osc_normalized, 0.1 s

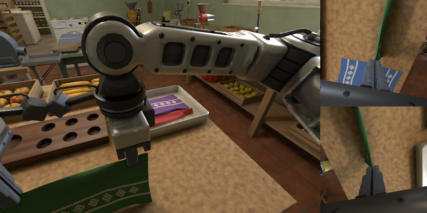R 323 -3 912, 1 0 -100, 98 18 1, 2. L 288 185 913, 1 0 -100, -98 -18 -1, 2. Base. Head -12 35. Camera 126 -18 1163, 80 -17 -57, -21 -98 0

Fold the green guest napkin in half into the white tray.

[0.044, -0.026, 0.063, 0.004, -0.033, 0.011, 0.95, 0.039, -0.024, 0.062, 0.004, -0.024, -0.001, 0.94, 0.000, 0.000, 0.000, 0.000, 0.000]
